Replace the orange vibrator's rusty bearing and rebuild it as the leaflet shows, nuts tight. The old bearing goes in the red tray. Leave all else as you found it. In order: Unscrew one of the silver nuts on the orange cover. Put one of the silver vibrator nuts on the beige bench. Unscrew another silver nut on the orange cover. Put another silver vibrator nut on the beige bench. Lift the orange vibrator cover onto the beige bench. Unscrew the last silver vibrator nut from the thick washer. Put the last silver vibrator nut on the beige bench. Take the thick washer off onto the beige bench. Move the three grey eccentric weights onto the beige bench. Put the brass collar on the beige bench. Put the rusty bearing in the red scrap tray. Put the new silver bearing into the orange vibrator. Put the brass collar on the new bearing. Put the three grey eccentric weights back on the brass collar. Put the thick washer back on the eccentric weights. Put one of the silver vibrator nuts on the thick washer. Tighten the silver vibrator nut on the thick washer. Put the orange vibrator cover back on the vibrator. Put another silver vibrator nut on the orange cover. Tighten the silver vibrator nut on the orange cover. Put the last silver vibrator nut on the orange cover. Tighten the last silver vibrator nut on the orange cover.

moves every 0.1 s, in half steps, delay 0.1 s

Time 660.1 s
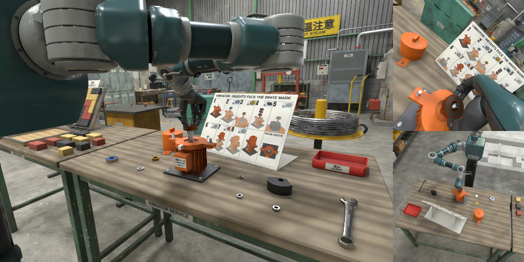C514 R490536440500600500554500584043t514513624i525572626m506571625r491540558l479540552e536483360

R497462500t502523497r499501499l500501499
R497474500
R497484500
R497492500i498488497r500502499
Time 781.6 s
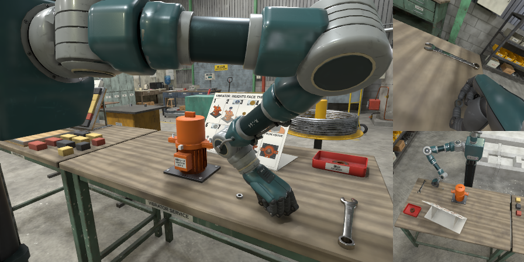C514 R544584372515598515571500430007t518531606i518562608m506543574r490540566l478539560e541489321

Rt500499499i500499499
Rt500502498i500498498m500500499r500500498l501500499
R497500500t500504498i500496497m501500497r500500497l501500497
R497498500r500500497
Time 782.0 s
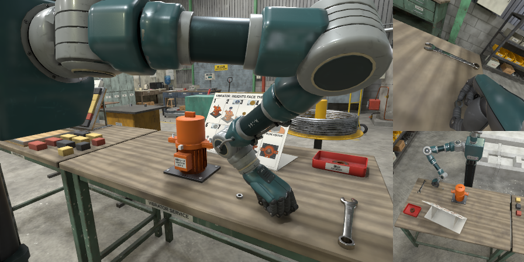C514 R544584372515598515571500430005t518531606i518560607m506543573r490540565l479539559e541489321

R497494500i501495498m500500497r500500497l501500497
R497486500t500503499m500500497r500500497
R497478500m500500497r500500497l500500498
R497472500m500500497r500500497l500500498
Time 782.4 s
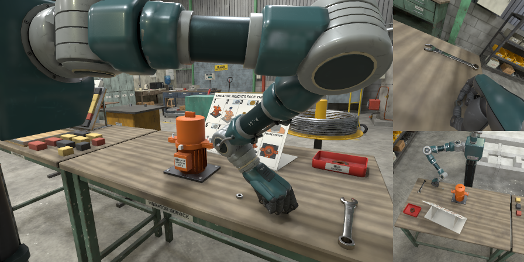C514 R544582372515598515571500430004t518532606i518560608m506543569r490540561l479539556e541489321

R499474498
R499482498m500500497r500501497l500501498
R497492500
R497496500m500500497l500501498
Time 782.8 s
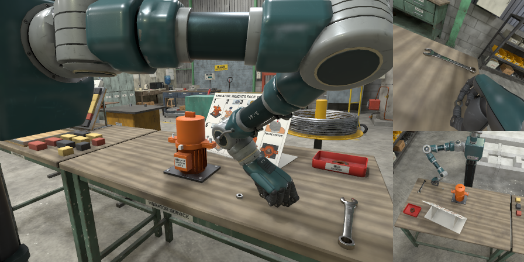C514 R545578372515598515571500430004t518532606i518560608m506543566r490540558l479540553e540487318

R497498500
Rm500501498r499501499l500501499
R494498500
R487492500
R475484505500502500500m500501500r500502499
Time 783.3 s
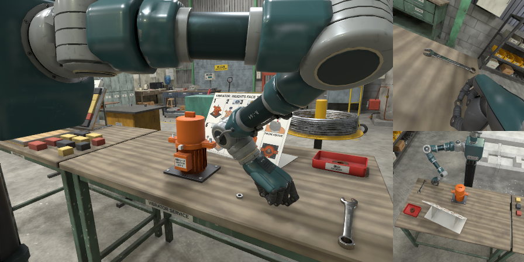C514 R544577372515598515571500430005t518532606i518560608m506544563r490541557l478541552e540487318

R456472510500506500500
R438460516500510500500
R420450520500514500500
R410444520500518500500e507494562
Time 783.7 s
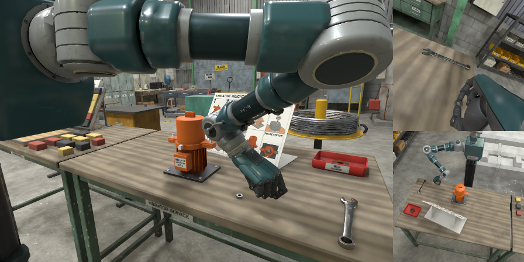C514 R536572374515598515568500427005t518532606i518560608m506545563r490543556l478542551e541487321

R406442521500522500500e506492576
R406440524500524500500e502480592
R406440524498524501500e496458608
R408438527498526501500
